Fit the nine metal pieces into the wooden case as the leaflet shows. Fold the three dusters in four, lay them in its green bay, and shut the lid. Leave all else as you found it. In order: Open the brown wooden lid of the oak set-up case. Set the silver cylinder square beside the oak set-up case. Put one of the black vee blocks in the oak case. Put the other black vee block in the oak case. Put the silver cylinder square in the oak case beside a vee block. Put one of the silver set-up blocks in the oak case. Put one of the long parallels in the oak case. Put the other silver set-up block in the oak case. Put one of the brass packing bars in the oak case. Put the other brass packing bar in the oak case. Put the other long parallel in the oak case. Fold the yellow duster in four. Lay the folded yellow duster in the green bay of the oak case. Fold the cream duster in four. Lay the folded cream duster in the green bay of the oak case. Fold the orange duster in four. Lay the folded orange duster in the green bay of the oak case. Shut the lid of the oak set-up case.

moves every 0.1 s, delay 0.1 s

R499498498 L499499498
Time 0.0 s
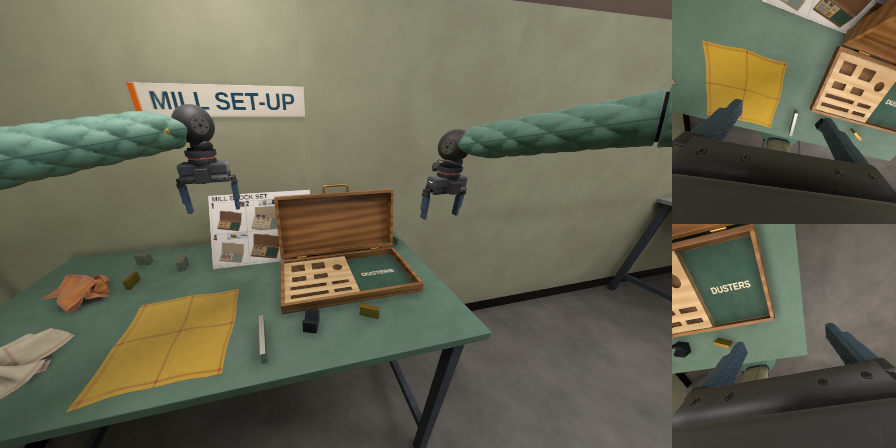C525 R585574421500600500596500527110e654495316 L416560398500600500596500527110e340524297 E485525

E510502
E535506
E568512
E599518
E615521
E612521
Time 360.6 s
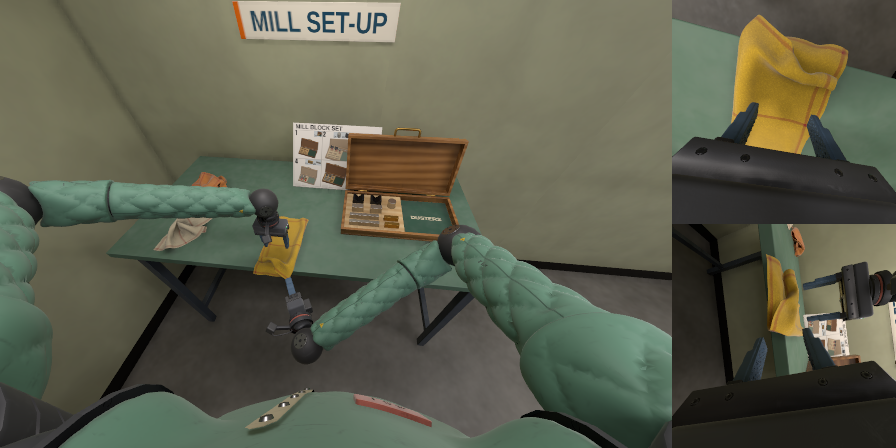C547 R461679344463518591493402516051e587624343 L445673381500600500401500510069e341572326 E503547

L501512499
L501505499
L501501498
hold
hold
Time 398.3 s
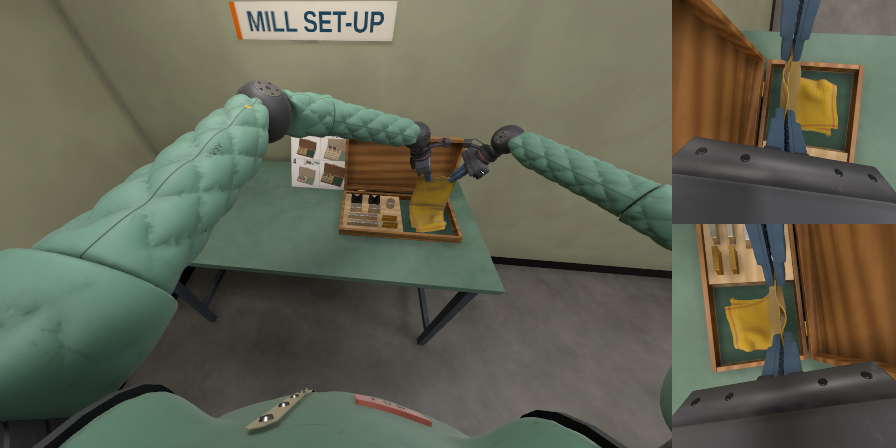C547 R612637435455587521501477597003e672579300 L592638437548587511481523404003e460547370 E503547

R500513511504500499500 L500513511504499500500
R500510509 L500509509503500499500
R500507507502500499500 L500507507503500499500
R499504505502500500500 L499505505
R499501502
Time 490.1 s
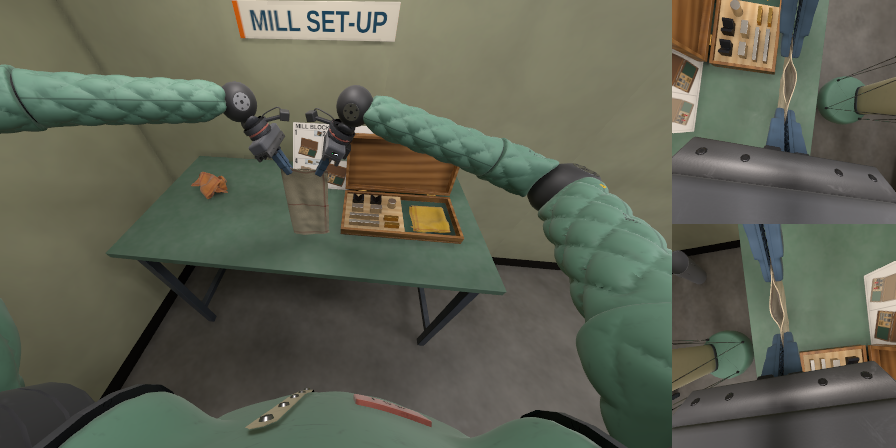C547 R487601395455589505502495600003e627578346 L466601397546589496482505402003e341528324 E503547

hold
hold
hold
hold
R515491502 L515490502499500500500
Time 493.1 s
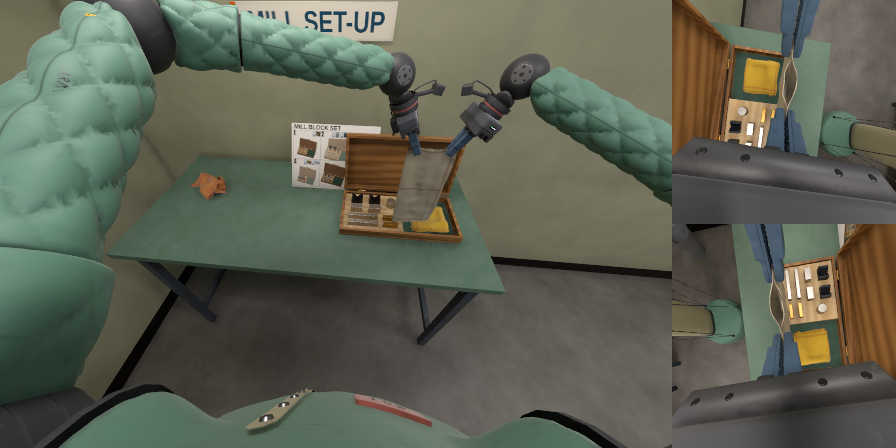C547 R584588401454589503502498600003e676569298 L563589403545589493481502402003e418513364 E503547

R539504499 L538504499e545515508
R538504500 L537504499e544515507
R534503500 L534503499e542515506
R527503499 L528503499e537514504
R520502499 L520502499
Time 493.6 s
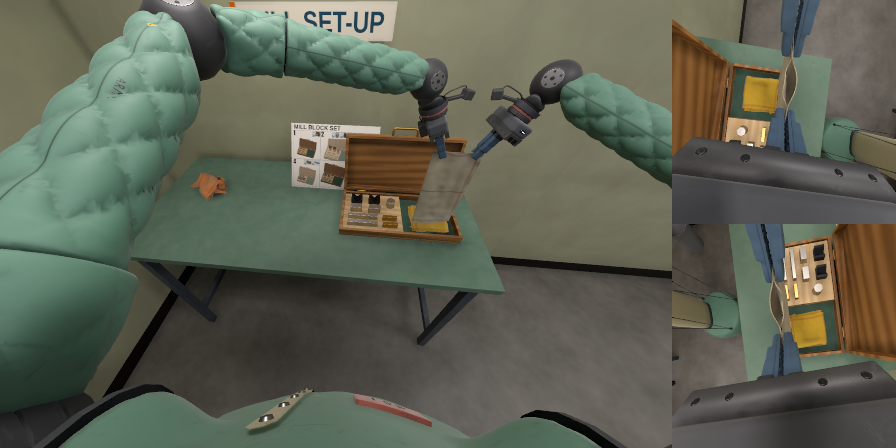C547 R603591402454589503502498600003e681568288 L582592404545589493481502402003e436516367 E503547

R513501499 L513501499
R507499499 L506499499
R501498499 L501499499
hold
hold
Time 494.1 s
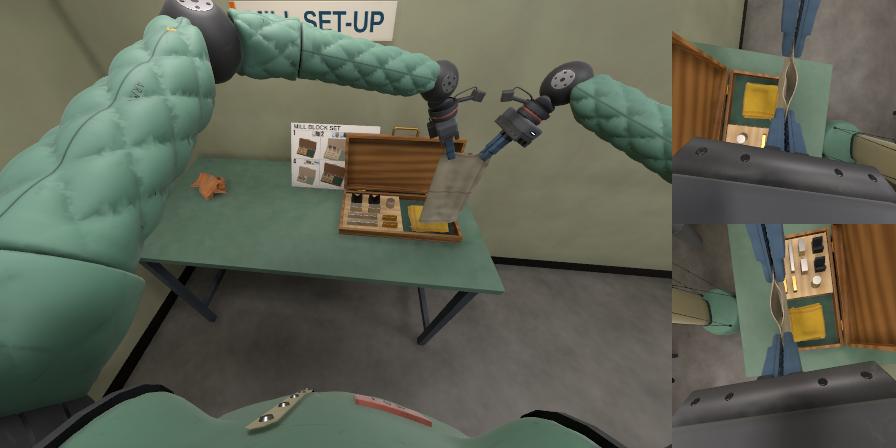C547 R608592402454589503502498600003e682568285 L587592404546589494481502402003e443517367 E503547

hold
hold
hold
hold
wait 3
R497498498 L497497498
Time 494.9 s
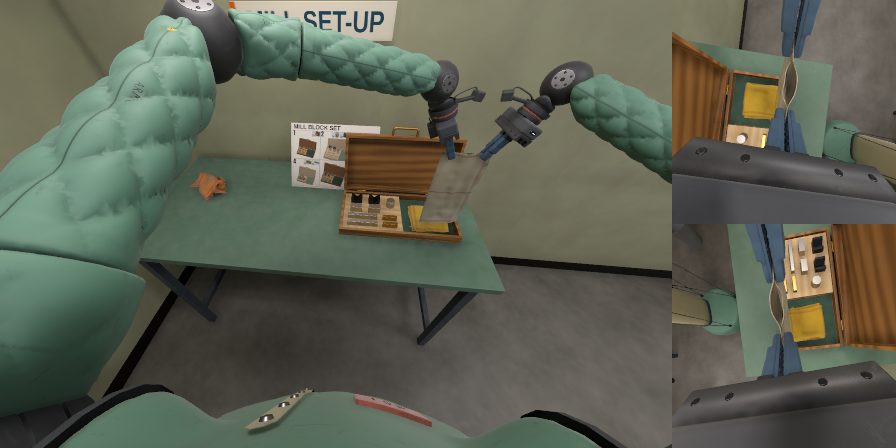C547 R608592402455589503502498600003e682568285 L587592404546589494481502402003e443517367 E503547

R496497498 L495497498
R496497498
hold
hold
hold
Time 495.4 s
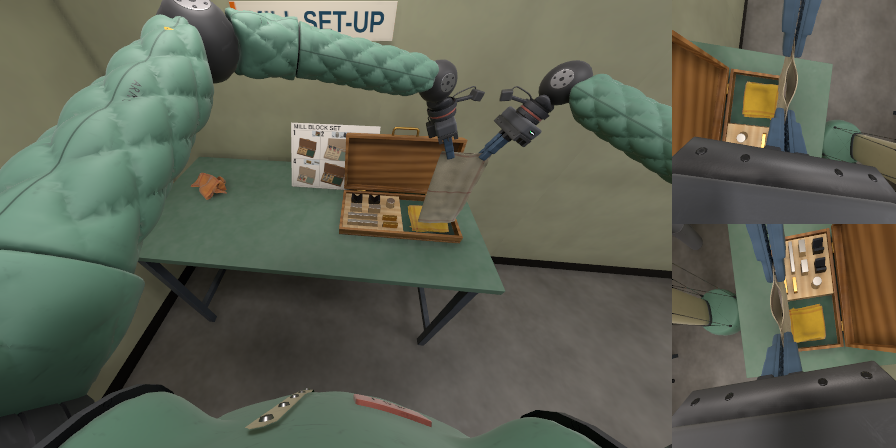C547 R608591401455589503502498600003e682568286 L586592404546589494482502402003e442517367 E503547

hold
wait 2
R499501501501501500500 L498500500
R499504503 L498503502499500500500
R500508505 L498507505
R500510508 L499511508
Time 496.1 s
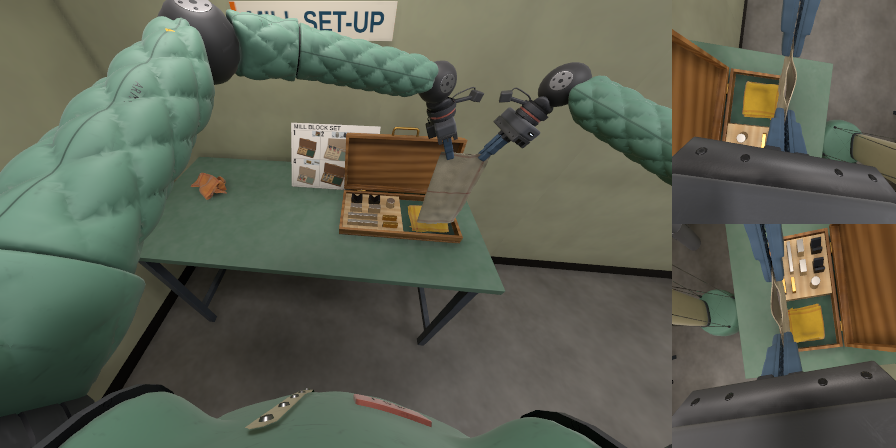C547 R608593402455589504503497600003e682568286 L586593404546589493481502402003e442518367 E503547

R500514510 L500514510e514519504
R500516512500500500500 L500516511e515521504
R500517512501500500500 L500516512501500500500e516522504
R500517512502500500500 L500517513502500499500e515523504
R500515513503500499500 L500516512503500499500
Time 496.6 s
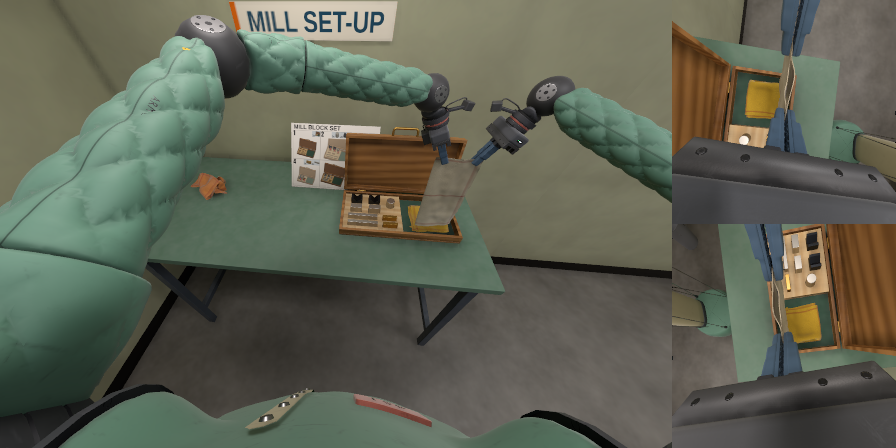C547 R608601408454589504503497600003e680572289 L587601410546589493481501402003e445524369 E503547

R500515513503500499500 L500516513503500500500
R500515514504500499500e492508513 L500515513504499500500
R501515515504500500500e492508512 L500515515504499499500
R501514515504500500500 L500515515504500499500
R501514515504501499500 L500515515504500500500
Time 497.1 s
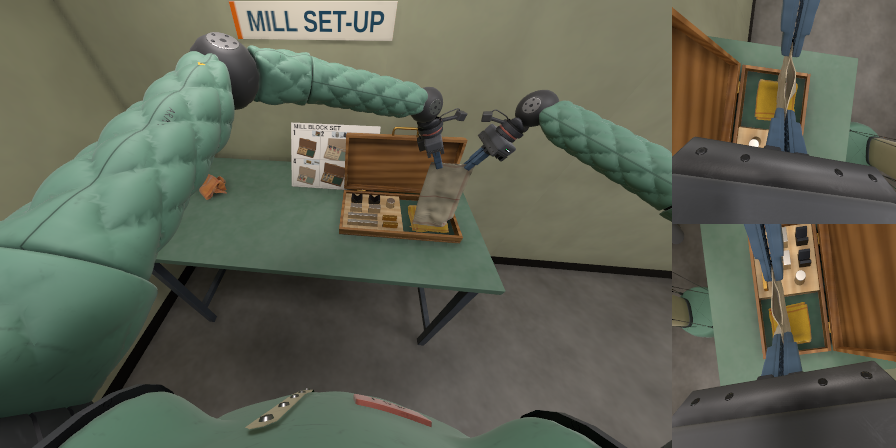C547 R609610416455589509503492600003e678574292 L588610417546589498482507402003e447530369 E503547

R501515515505501499500 L501515515505500500500
R500515515505500499500 L501514515505500500500
R501514515505500499500 L500515515505500499500e517520501
R501514515505500499500 L500514515505500499500
R500514515505500500500 L500514515505500499500
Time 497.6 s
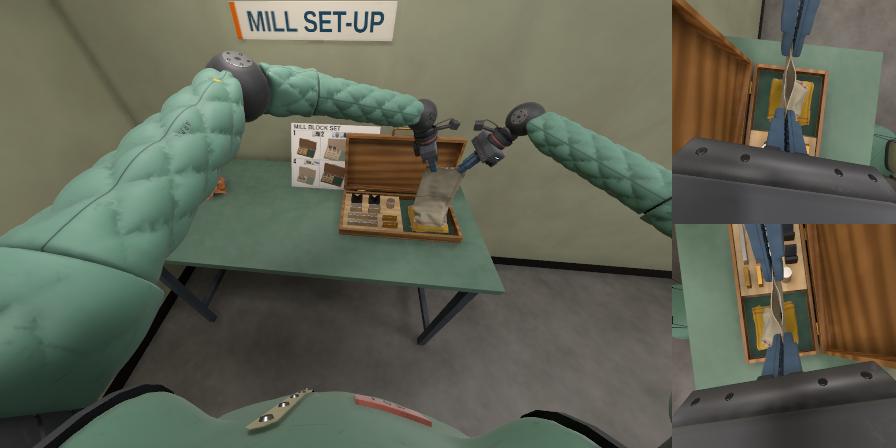C547 R610619424455588515503484599003e675578295 L589619426547588504481514403003e451536370 E503547

R500515515504500500500 L500514515505499500500
R501514516505500499500 L500515515505499500500
R501514515505501499500 L500515515505500499500
R501515515505501499500 L501515514505500499500e517525499
R500515514505500499500e489510514 L500515515505500499500e519522499
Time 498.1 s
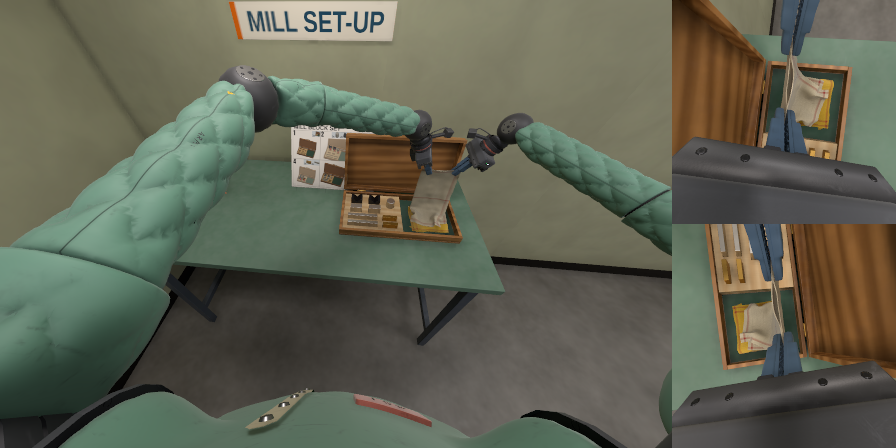C547 R611627432456587523503476597003e672583298 L589628434548587511482522404003e454542370 E503547

R501514515505500499500 L500514514505500500500e519523498
R501513515505500499500 L500513515505500500500e519526498
R501513512505500499500 L500513512505500500500e518526498
R500510510504500499500 L500511511505500499500e517523498
R500506508503501500500 L500507507
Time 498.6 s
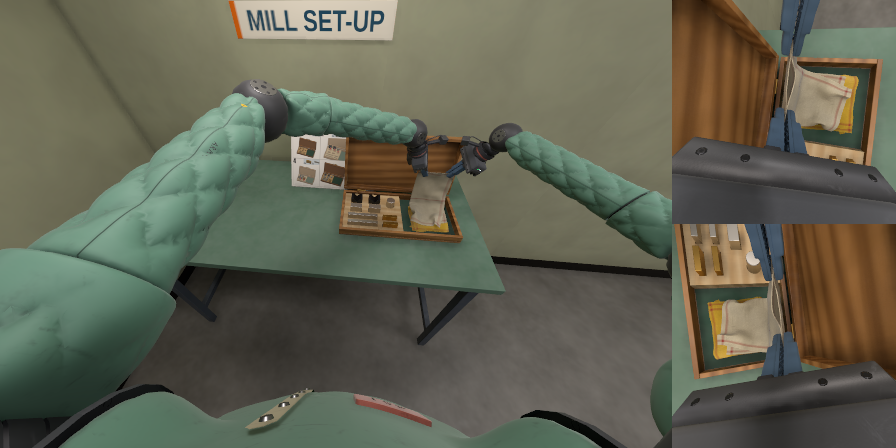C547 R612636440457585529502468595003e670586301 L590636442548586518482530406003e459547370 E503547

R499505505502500500500 L499504504502499500500
L499500502
L499498500501500500500
hold
R499498499
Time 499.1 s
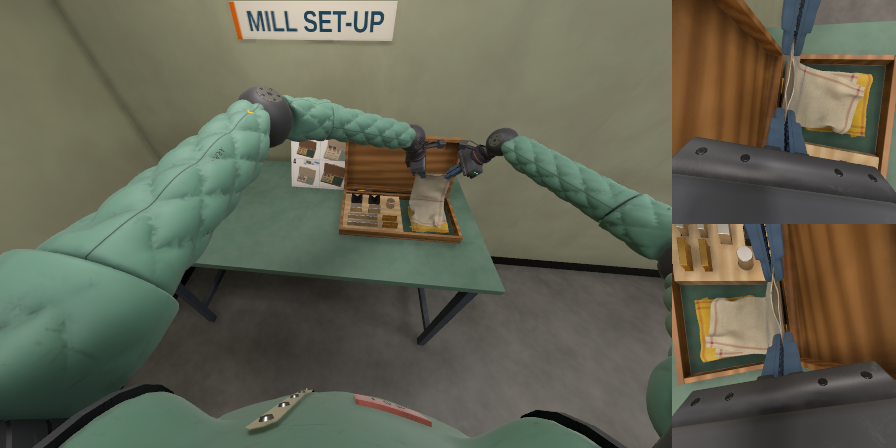C547 R612639443457584532502466594003e668588302 L591639445549585521482533407003e460549370 E503547

hold
hold
hold
R500498499
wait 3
R498499496501500499500 L498498496501500500500
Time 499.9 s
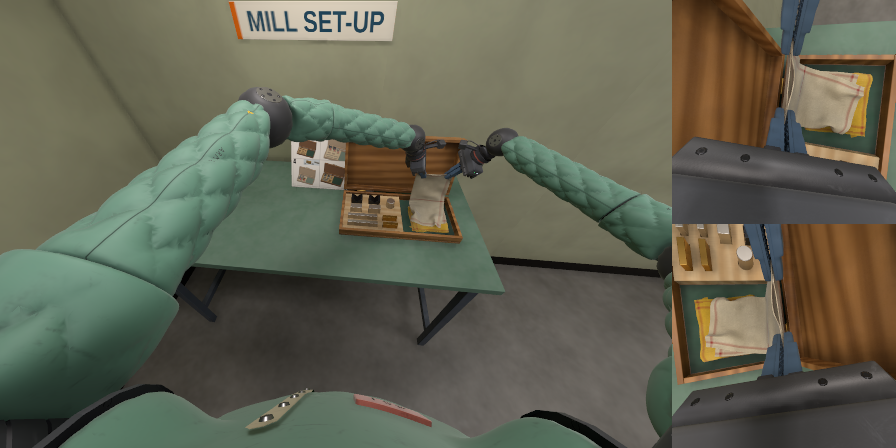C547 R612639443457584532502466594003e668588302 L591639445549585521482533407003e460549370 E503547

R498500492502500499500 L498499493502500500500
R497501488503500499500 L497500488503500500500
R498502485504500500500 L497501484504500499500
R496504481505500500500 L497504481505500499500
R497507479505500499500 L497507480505500500500e509499499
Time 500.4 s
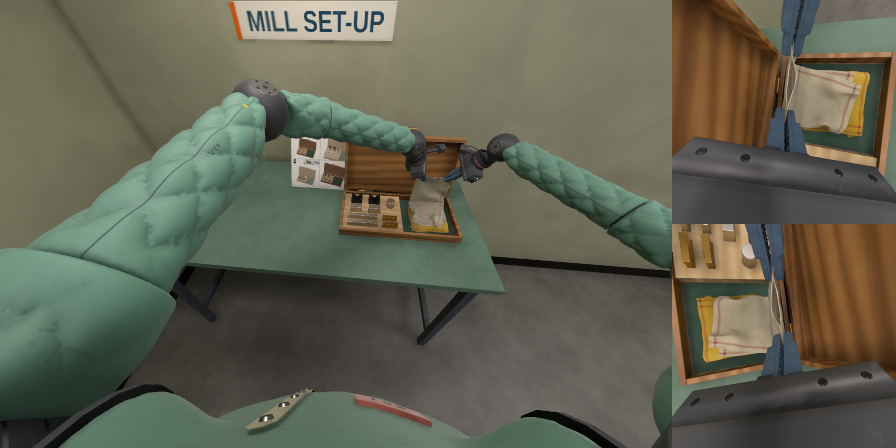C547 R612640438458583536502461592003e671588297 L590641440549583525483538409003e458546370 E503547

R497509481504500499500 L497509480505500500500e510497498
R497513481504500500500 L497512479504500500500e511499498
R497513482504500500500 L497512481504500500500
R497514482504500499500 L497514482504500500500e508512500
R497514483504500499500 L497514482504500499500e501521502
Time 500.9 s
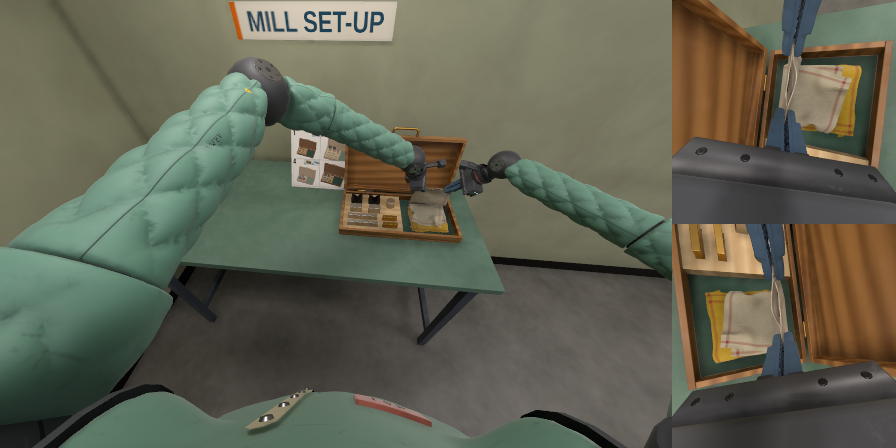C547 R611647429458581542502455589003e676589288 L589647431550581531483545412003e460537369 E503547

R496514484504500500500 L496515482503500499500e495531504
R497515484504500500500 L496515483504500499500e494534504
R497516484503500500500 L496516484504500500500
R497516485503500500500 L497516484504500500500
R498516485503500499500 L498516485503500500500
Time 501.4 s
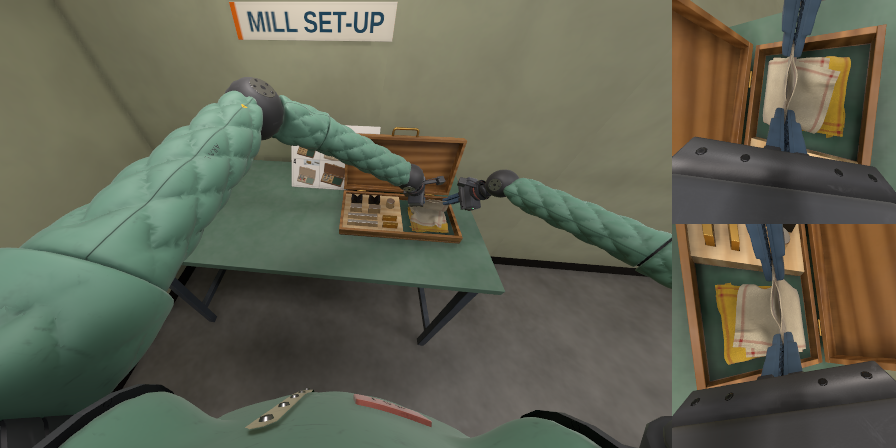C547 R609656421459578547501449586003e680591280 L588656424550578536483550415003e456545371 E503547

R498517485503500499500 L498517485503500499500
R497516487503500499500 L497517486503500499500
R497515488503500500500 L496516487503500499500
R497512490502500500500 L497513489503500500500
R498509492502500500500 L498509491
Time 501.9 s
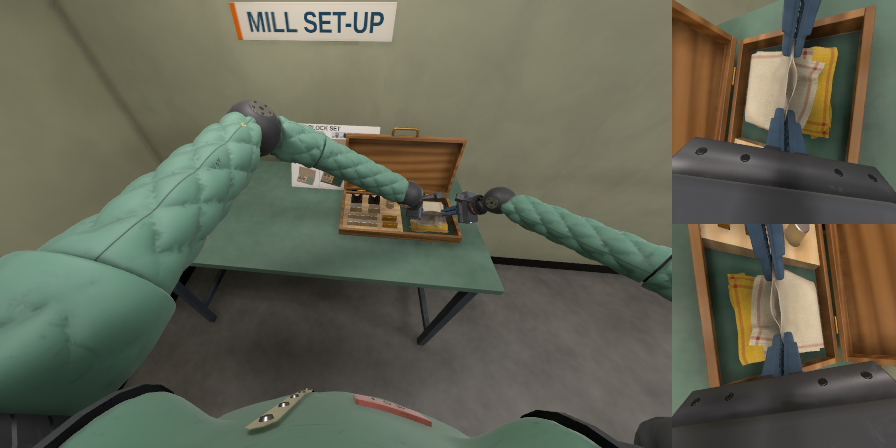C547 R609665415459576551501445583003e681593274 L587665417551576540483555418003e453556371 E503547

R499505494 L498506493501500500500
hold
R499499498
hold
hold
R498500498 L499501498
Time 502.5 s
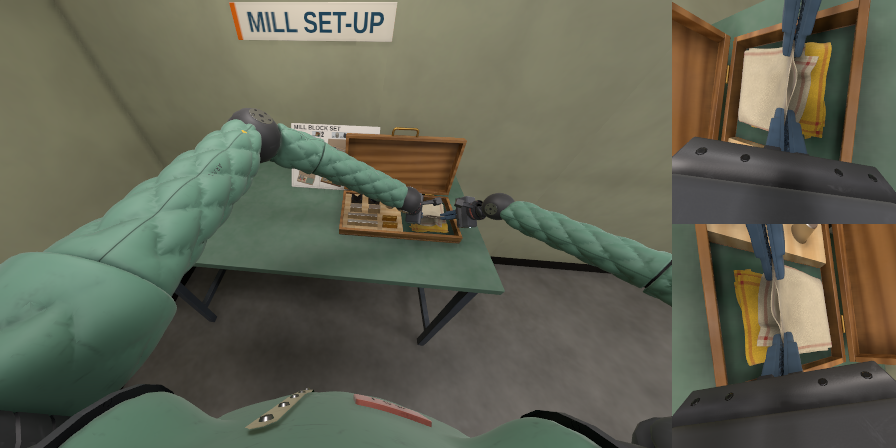C547 R609667414459575552501444583003e681593273 L587667416551576541483556419003e452560371 E503547

R498501498500500499500 L499503498
R499503498 L499505498
R499502498500500500523 L499504498500500500523e510503498
R499501498
L499499498
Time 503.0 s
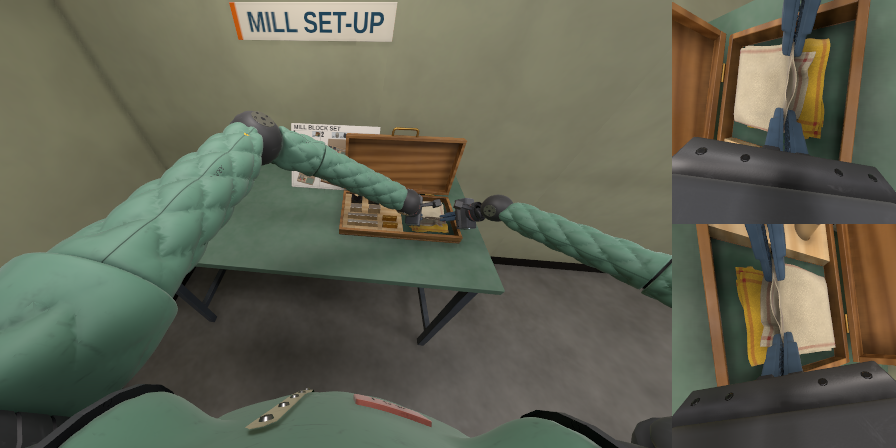C547 R609669413459576552501444583004e681594273 L587670415551576541483556419015e452561371 E503547

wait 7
L499499498
hold
hold
hold
R500496498 L495493495
R501494496 L491487492
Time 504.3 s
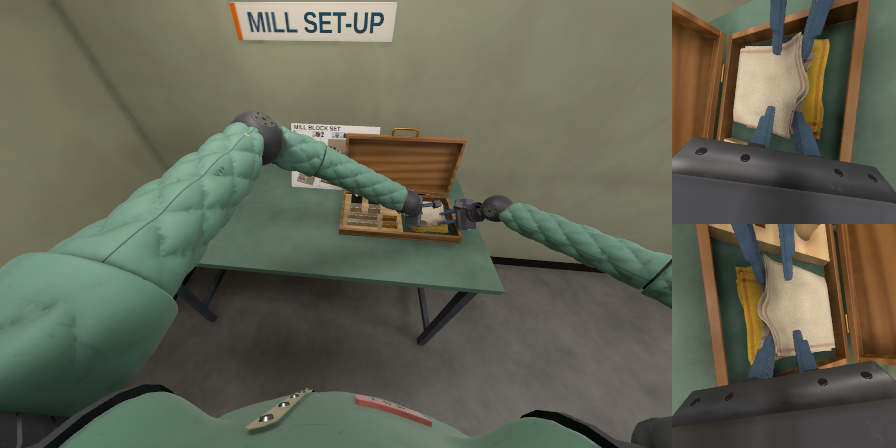C547 R609669413459575552501444583026e681594273 L587670415551576541483556419026e453561371 E503547

R503490493 L485479488
R504487491 L480473485500500500503
R506484489e500500501 L473468482497499503500e486468501
R506482488e505491496 L466467480493497505506e489455501
R507482487 L461465480490495507500
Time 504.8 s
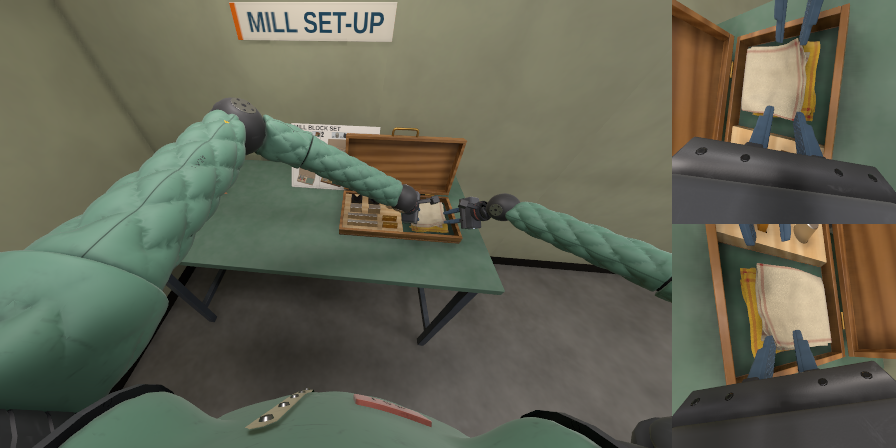C547 R611665410459575552501444583026e683591269 L579659409550577541483555418029e443552372 E503547

R506481487500500500503 L458468481489495509503
R503482485498500499500 L457467481488495510500
R502483486496501499500 L460470482488495510500
R500488490 L473480487492496506500
hold
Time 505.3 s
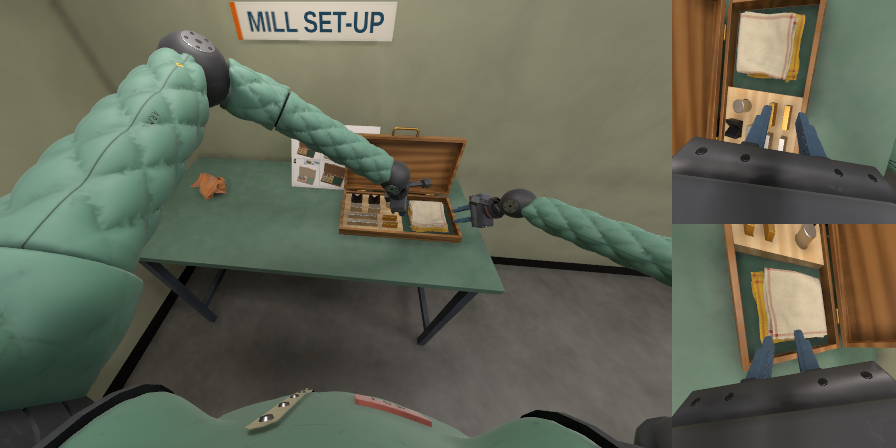C547 R614656404460577550501446584029e687583264 L559642400535589529484536408035e433526370 E503547

L498499498499500501500
hold
hold
hold
hold
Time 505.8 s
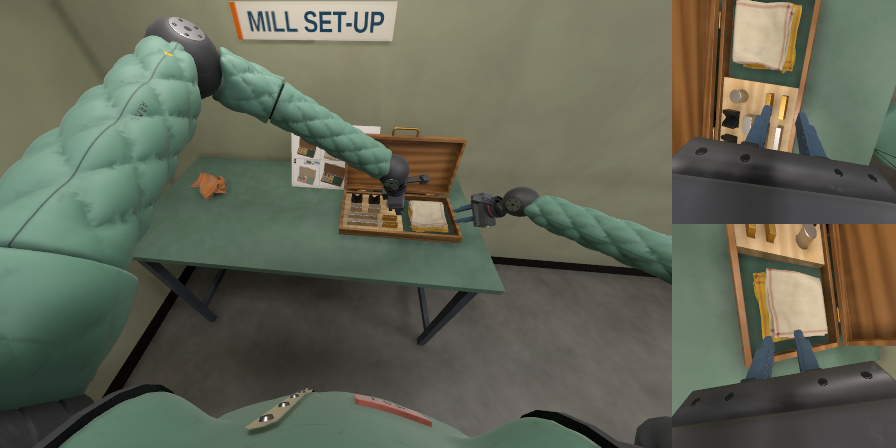C547 R614655403460578549501447585029e687583263 L557641399532591527485533407035e432524369 E503547

hold
hold
hold
hold
L499499500
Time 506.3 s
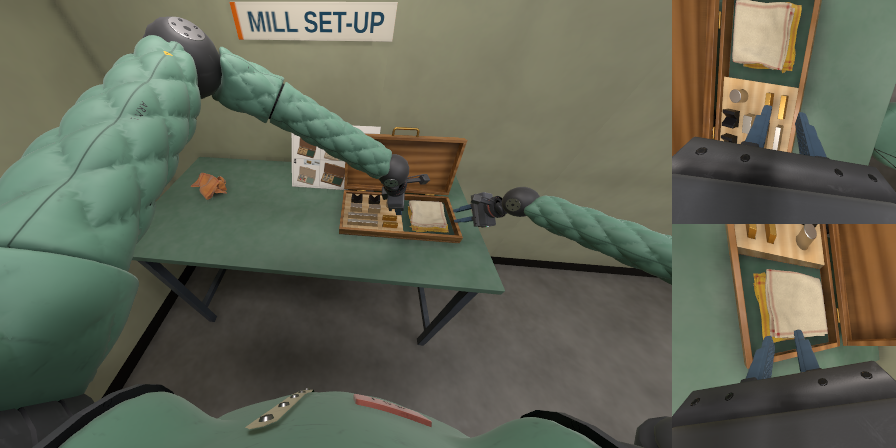C547 R614655403461578549501447585029e688583263 L557641399532591527485533407035e432524369 E503547

L499499500
hold
hold
R498491493497500500500 L482486491495497504503e496491498
R497485487494501500504 L464474485491495507505e483480494
R495481483493502499500 L453470486490493508500e474480493
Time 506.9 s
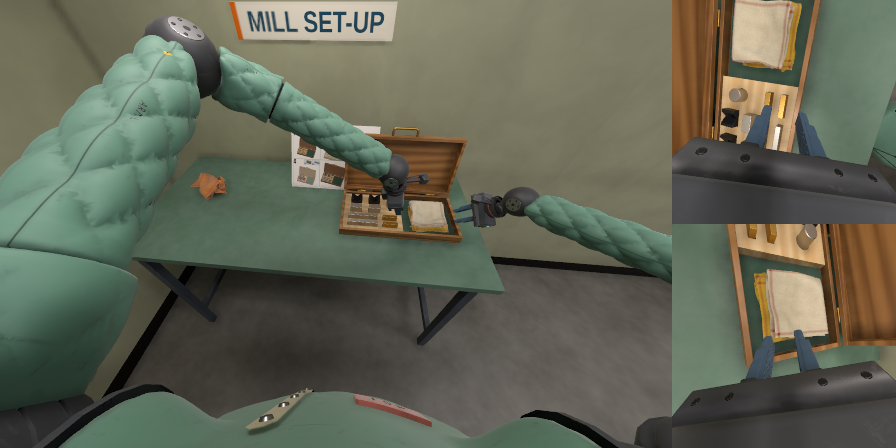C547 R614654402460578548501448586029e687582263 L555640398530592525485530406036e430522368 E503547

R495482482493502499506 L449476489490492508500e469487493
R495482483493501499500 L447481497492491506500e467491493
R496484484493501499500 L446487503494489503500e466497493
R496484484493501499500 L445491509496488502500e464498492
R495483484493501499505 L446494510496488502500e466501492
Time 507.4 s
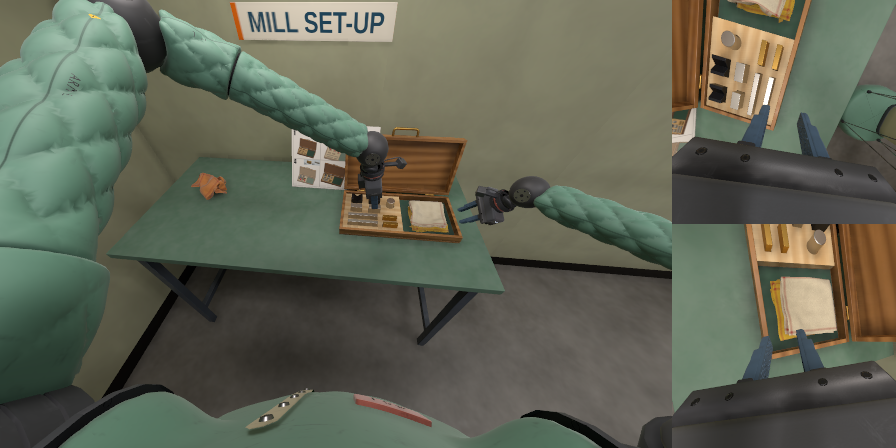C547 R612646394463584539503459591035e689577261 L530629395517597514498515401040e412512364 E503547

R494483483493501499500 L445494511496488503500e466501491
R491484483493502499500 L446495510497488503500e468502491
R490485484493502499500 L447495510497489502500e469503490
R487485486493501499500 L445495510497488502500e462514490
R485487488494501501500 L446495511497488502500e460522490
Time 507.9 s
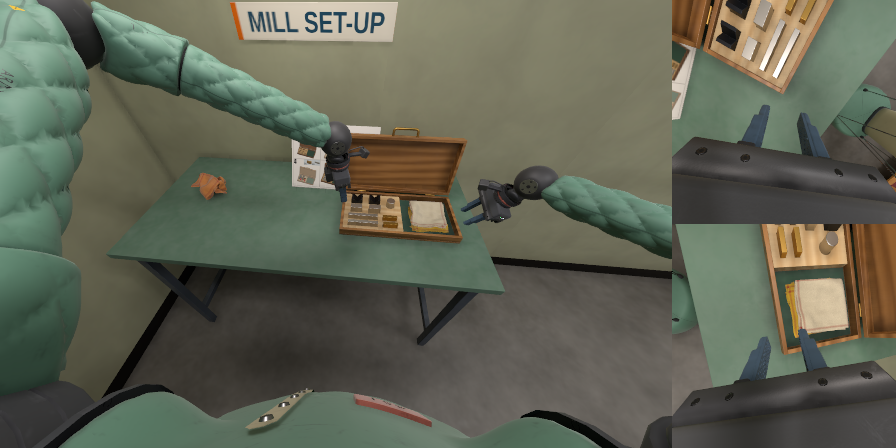C547 R609638386465589529505471595040e690574260 L503627401511599511518509402040e392509357 E503547

R481488489495501504500 L446495511497488502500
R480490490496500505500 L447496511496489502500
R479491491497500506500 L446494511497489502500e469515487
R478493492498500506500 L448495510497489502500e468521487
R477494493498500506500 L446495510497488502500
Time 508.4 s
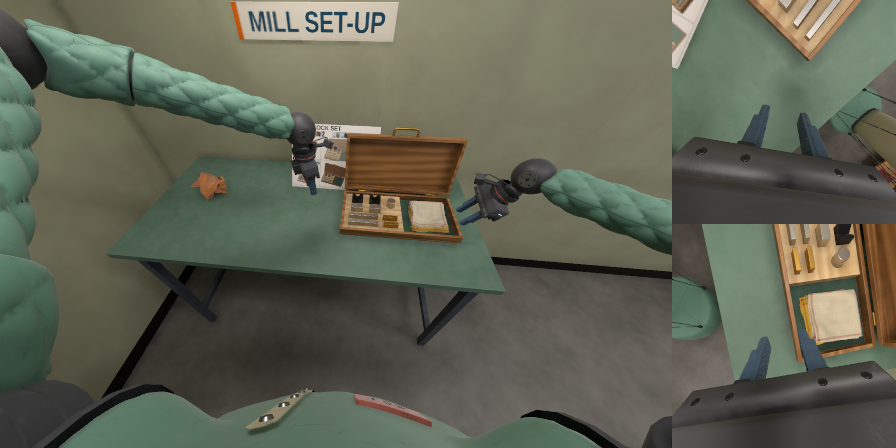C547 R601633381460589522508479597040e691574261 L477625407506600507537504407040e372516348 E503547

R476494495498500505500 L445495510496488502500
R476495496497501505500 L446495511497488503500e482504488
R476496496497501505500 L447497512497488503500e485502489
R476497496498500505500 L449497513497488502500e481515489
R476497496498500505500 L448499515498488501500e477526488
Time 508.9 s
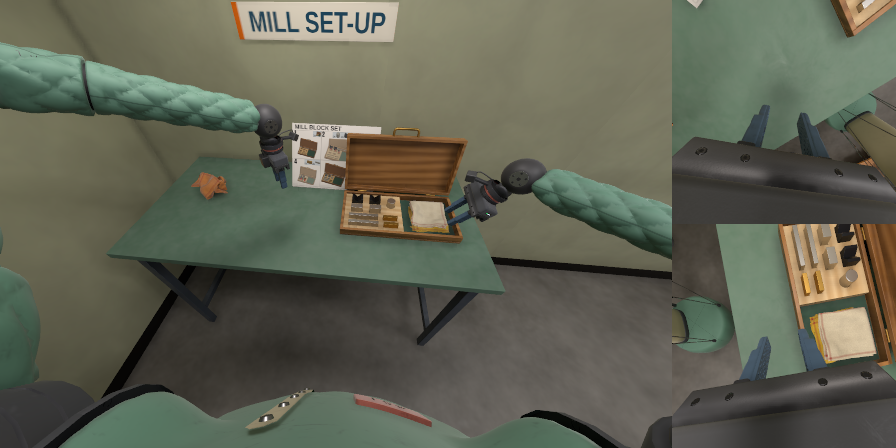C547 R590631379452586519511484598040e690577265 L450623413501600502556501417040e356520339 E503547

R476496496498500505500 L447502516500487500500e480521488
R475495495498500505500 L448503517500487500500e487512491
R476496495498500505500 L450503518500487500500e491510494
R477496496498501505500 L451503519500486501500e493511496
R477496496498501505500 L450504519501486501500e494509496
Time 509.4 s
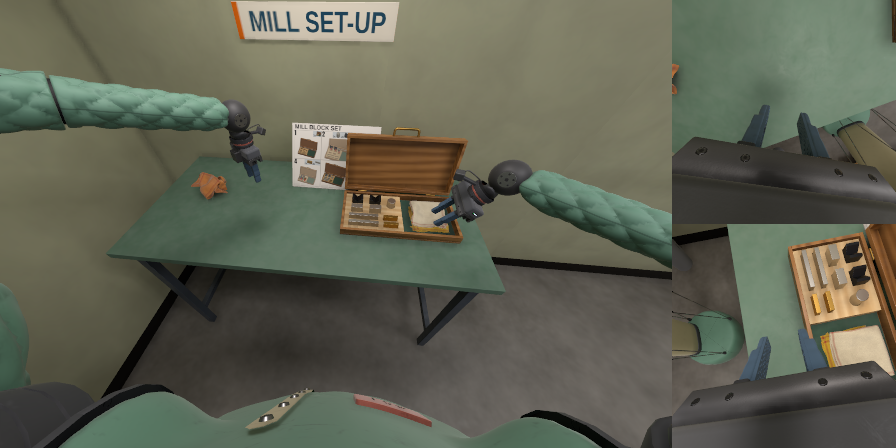C547 R578630377445582516512489599040e688580269 L424624422501600499573499432040e345527330 E503547

R477496496498500506500 L450504518501486500500e496508498
R477496496498500506500 L450504518500487500500e497509499
R476496496498500505500 L450503518500487500500e499509501
R476496495498500505500 L450504518500486500500e501509503
R477496495497500505500 L450504519501486501500e502510504
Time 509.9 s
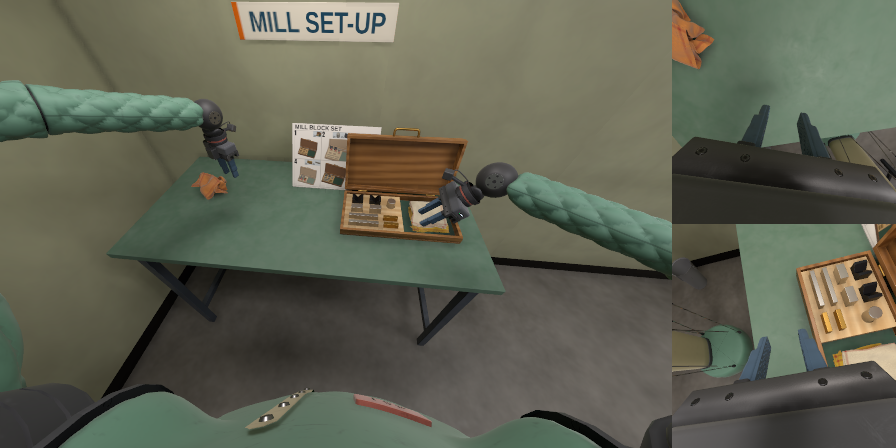C547 R566629376437577513513494599040e686584274 L398627432501600500588499452040e340531326 E503547

R479495496498501505500 L453503518501487501500e504510507
R480496497498501505500 L457502516500489500500e506510509
R483496497499500504500 L464502513500490500500e507510510
R488497497499500503500 L473502509500492501500e508508510
R492497497499500502500 L482500506501495501500e508505510
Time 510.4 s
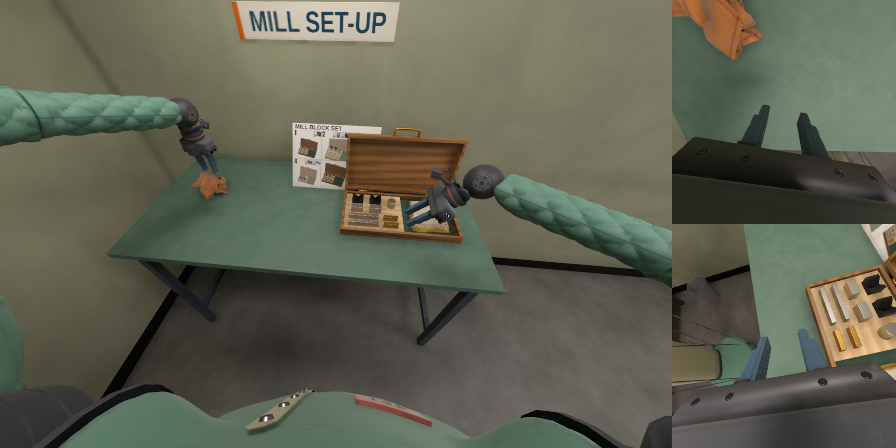C547 R555627374431572511514499599040e683588278 L375629442501600500596499472040e339535325 E503547

L491498502
L497497500500499500500
R501499499 L501497499
hold
hold
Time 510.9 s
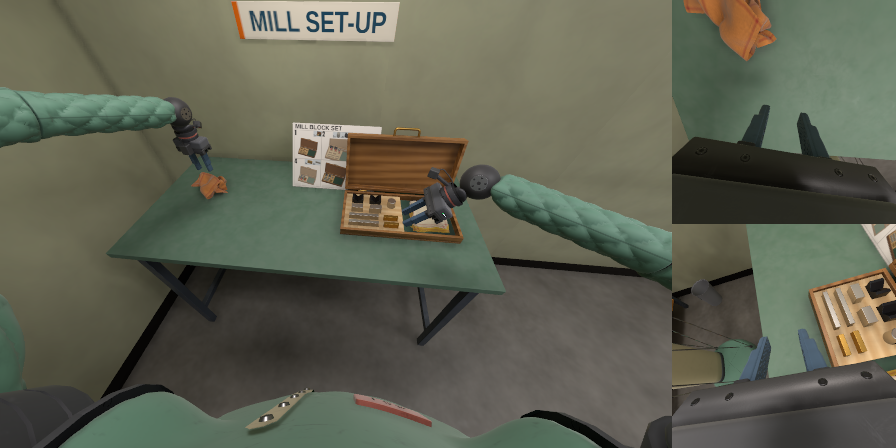C547 R553627373430571510514500599040e683589279 L370630444501600500597499477040e339535325 E503547

hold
R501499499 L501498498
R502499499 L502497498
hold
hold
hold
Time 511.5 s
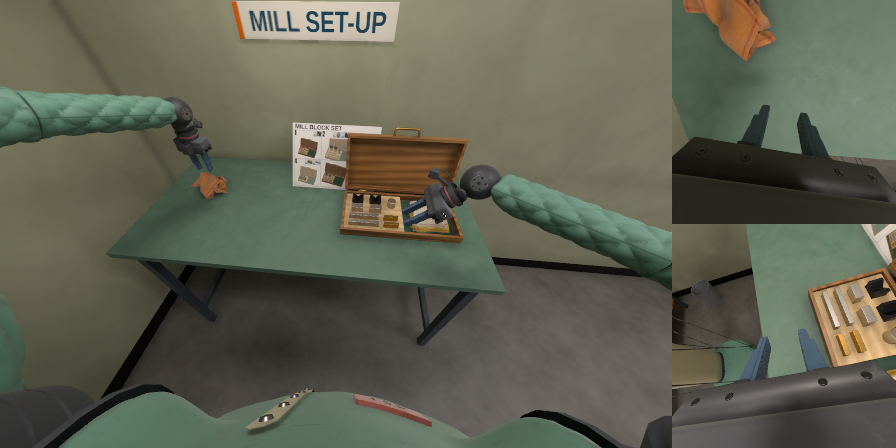C547 R554627374430571510514500599040e683589279 L370629443500600500597500477040e339535325 E503547

hold
B503503500
B507509500
B513517500
B518523500
B522528500
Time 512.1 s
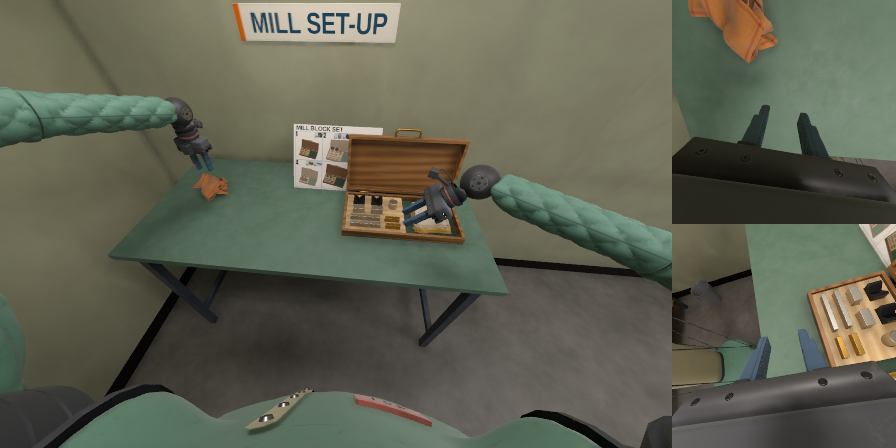C547 R553627374430571510514500599040e681589281 L370628444500600500597500477040e338535327 E503547

B526534500
B530538500
B531539500
B532541501
B531541500
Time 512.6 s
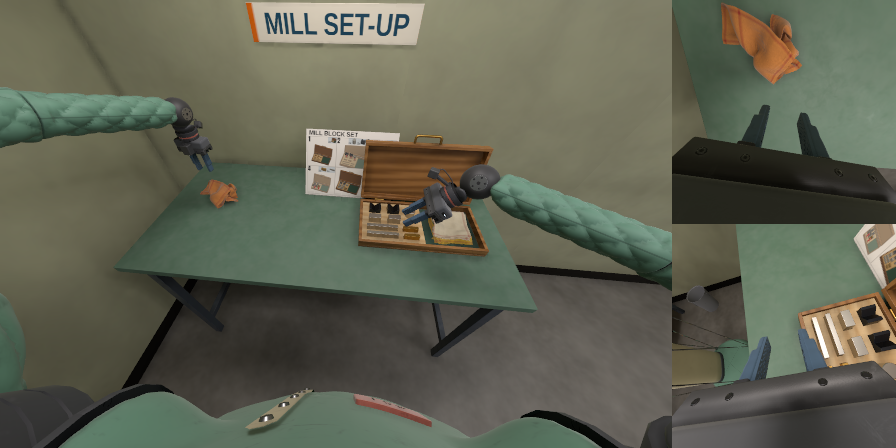C547 R554627374430571510514500599040e683589279 L370630444500600500597500477040e339535326 E503547

B531539500
B529536500
B526533501
R502499498 B521528500
B517523500
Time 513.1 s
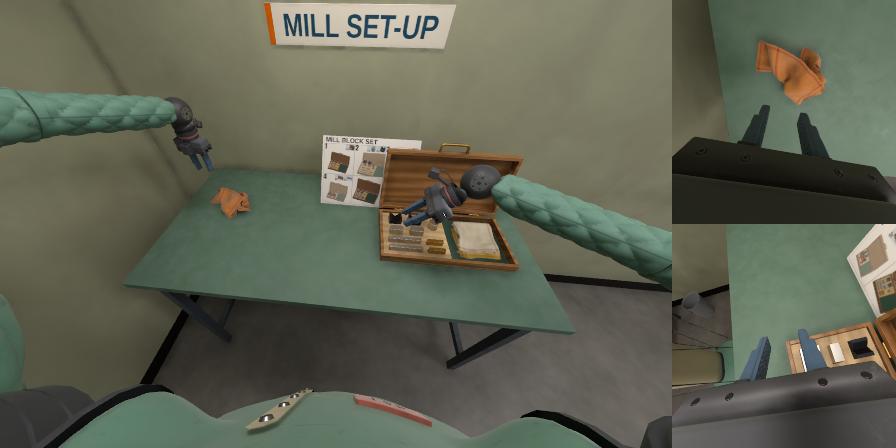C547 R554627373430571510514500599040e684589278 L370630443501600500597499477040e340535324 E503547

B512516500
B507509501
hold
hold
hold
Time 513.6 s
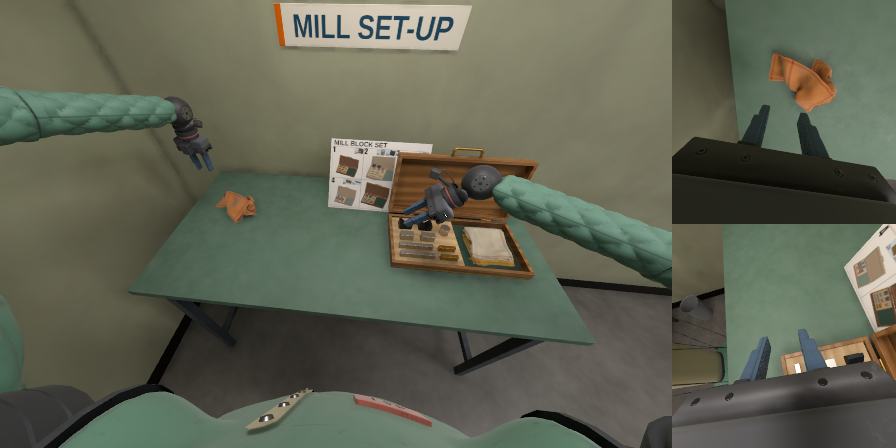C547 R554627373430571510514500599040e684588278 L371629443501600500597499477040e340534324 E503547

hold
hold
L499501500500502500500
R500499499 L500502500500505500500
L500504499500508500500
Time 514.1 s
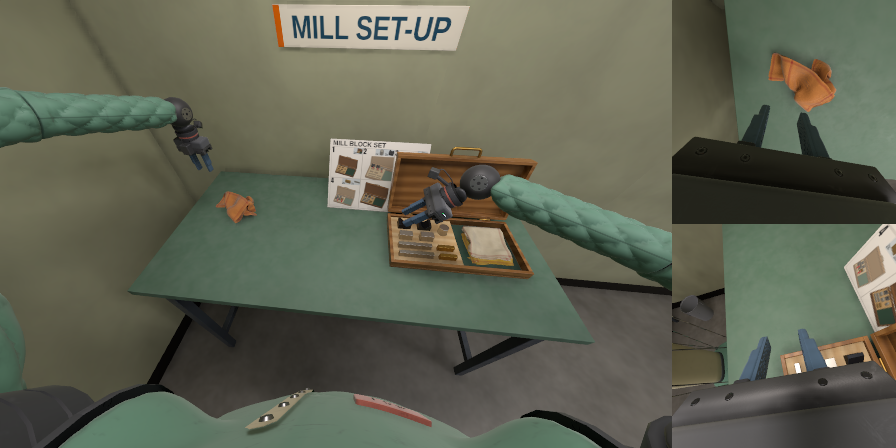C547 R554627374430571510514500599040e683589279 L370630444500600500597500476040e339535325 E503547

L499506500500510500500
L498509500500513500500
L498511501500516500500
L498511502501517500500e510510513
L498512502501517500500e510509512
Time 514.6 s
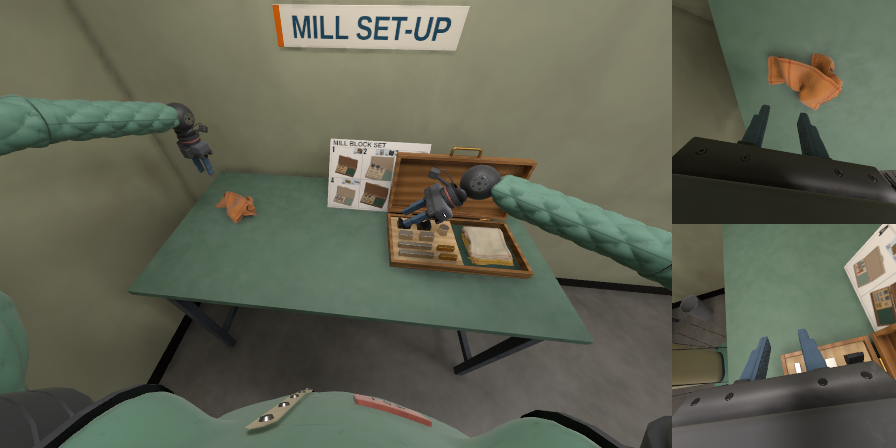C547 R554627374430571510514500599040e683589279 L369634444500600499590499457040e340538327 E503547

L498512502500516500500
L498511501500516500500
L498511502500517500500
L497512501501517500500
L498511502501517500500
